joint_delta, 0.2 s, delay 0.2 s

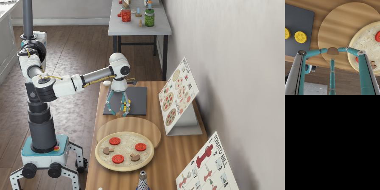R joints 100 68 -82 87 -90 100 -52, 553 -407 99, 0 0 -100, -33 -94 0, 44, tips 0 -27 200, 26 14 200, -25 14 199. Torso joints 251. Base. Camera 607 -1894 1066, 4 86 -50, 100 -4 0

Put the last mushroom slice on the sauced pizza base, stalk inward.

R507501493411486499203485t500504499i496497499m504497499 B500500500
